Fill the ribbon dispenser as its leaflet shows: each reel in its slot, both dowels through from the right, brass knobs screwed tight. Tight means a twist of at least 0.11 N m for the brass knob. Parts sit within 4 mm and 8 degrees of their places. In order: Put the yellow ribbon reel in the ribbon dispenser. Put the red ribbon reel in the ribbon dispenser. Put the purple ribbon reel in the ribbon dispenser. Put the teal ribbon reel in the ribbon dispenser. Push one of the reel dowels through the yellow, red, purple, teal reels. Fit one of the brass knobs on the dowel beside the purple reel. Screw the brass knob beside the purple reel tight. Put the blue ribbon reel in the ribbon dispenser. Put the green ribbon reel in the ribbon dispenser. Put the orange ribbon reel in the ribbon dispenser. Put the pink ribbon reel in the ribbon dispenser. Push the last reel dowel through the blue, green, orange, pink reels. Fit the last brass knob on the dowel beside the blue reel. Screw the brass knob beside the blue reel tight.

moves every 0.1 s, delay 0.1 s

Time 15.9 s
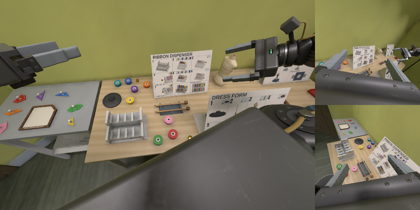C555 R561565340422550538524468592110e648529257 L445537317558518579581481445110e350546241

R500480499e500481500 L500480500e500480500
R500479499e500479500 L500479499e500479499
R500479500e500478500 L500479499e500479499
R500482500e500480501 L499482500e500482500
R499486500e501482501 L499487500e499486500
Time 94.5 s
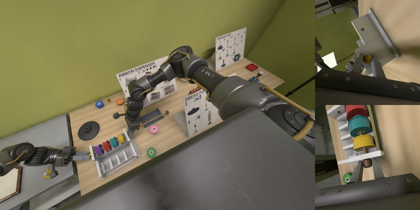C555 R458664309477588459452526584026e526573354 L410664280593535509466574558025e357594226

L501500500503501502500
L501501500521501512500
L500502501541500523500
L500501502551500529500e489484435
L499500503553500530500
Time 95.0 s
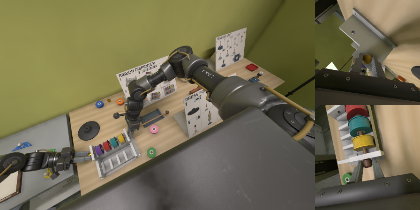C555 R458665309477588459452526584026e526573354 L410665280584549525454539579025e354592215

L499499503554501530500
L499498503553501530500
L499497503554500531500
L500497501554500531500
L500497501553500530500
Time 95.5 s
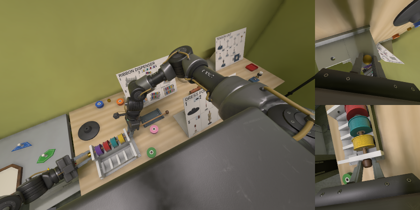C555 R459664309477588459451526584026e526573354 L409664282557541571461437567025e356589190

L500497500554500531500e524538493
L500497500554499531500
L501497499551499529500
L502498498534499520500
hold
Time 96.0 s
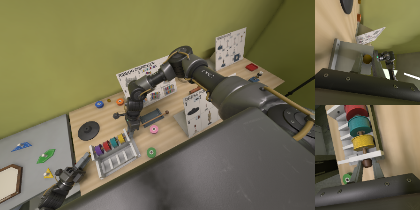C556 R458664309477588460452526584026e526573354 L409663282547490588508402484026e371612187

hold
hold
R501499500500500500514 L501500499501501501514
R501499500500500500512 L501500499501501501509
L501500499500500500500
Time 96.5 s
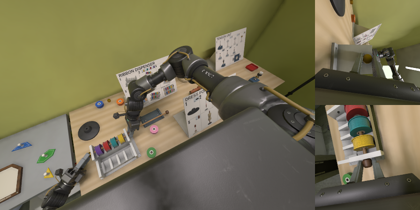C556 R458664309477588460452526584034e526573354 L409663282548489587510402482036e371612187

hold
L500500501489500494500
L499502501469500482500
L499502500453500473500
L501503499447501470500
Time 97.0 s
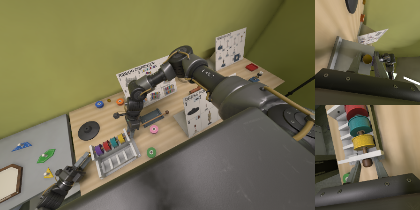C556 R459664309477588460452526584038e526572354 L409663282547506588493401510034e367607186

L501502498447501470500e472457510
L501502498447501470500
L501502497446501470500
L501502497446501470500
L500500497445501470500
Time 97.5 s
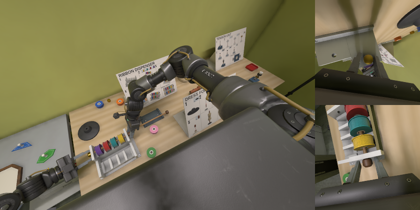C556 R458664309477588460452526584038e526572354 L410665281564548560453463580034e355589191

L501499498445501470500
L501499498445501470500
L502499498445501469500
L502497500457501476478
L501496503478501487500
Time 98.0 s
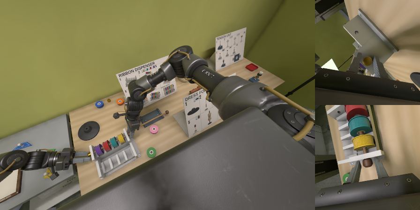C556 R459664309477588460452526584038e526572354 L410665279592538511464570562034e356594223

hold
hold
R500500499 L501500500512500506500e494494483
L501501501532500518500
L500501502547500527500
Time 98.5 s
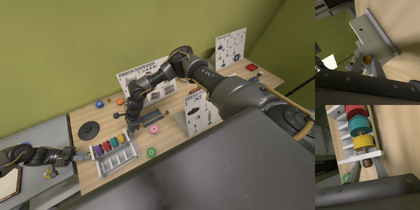C556 R459665309477588460452526584038e527573354 L410665280591540512462566566025e357594224

L499499503553500530500
L499498503554501530500
R501500501 L499497503554501530500
L500497503555501530500e507502460
L500496501555500531500
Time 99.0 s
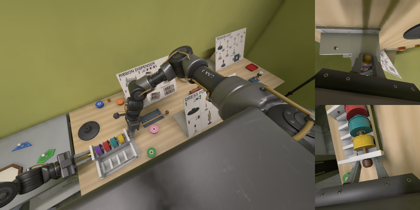C556 R459665309477588460452526584038e527573354 L409665281565550558453467582025e354588195

L500496501555500531500
L501496500554500531500
L500497501554500531500
L500497501554500532500
L500498500542500526500
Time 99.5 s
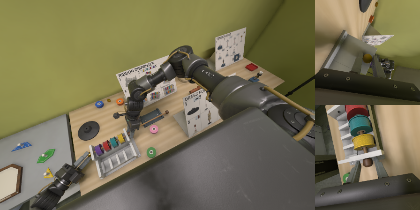C555 R459664309477588460452526584038e526572354 L409663282547501588498400502026e367607185

L501499500523500514500
hold
hold
hold
R500500500500500500474 L501500500500500500515
L501500499500500500509
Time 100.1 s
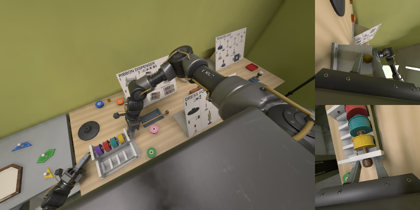C555 R459664309477588460452526584038e526572354 L409663282548489587510402482025e371612187

hold
hold
L500500500497500498500
L500501501479500488500e483478498
L500502501460500477500
